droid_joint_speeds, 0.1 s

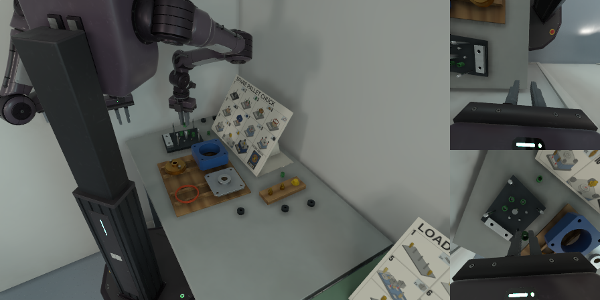R joints 62 20 -100 89 -69 -26 -21, 374 -40 883, 0 0 -100, -3 -100 0, 15. L joints -40 8 -10 129 0 -89 57, 248 184 922, 0 0 -100, -71 71 0, 23. Torso joints 900. Base. Camera -604 -623 1590, 73 29 -61, 36 -93 -2

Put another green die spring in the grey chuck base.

[-0.10, -0.50, 0.09, -0.61, -0.01, 0.00, 0.35, 1.00, 0.00, 0.01, -0.01, 0.00, 0.00, 0.00, 0.01, 0.79, 0.000, 0.000, 0.000, 0.00]
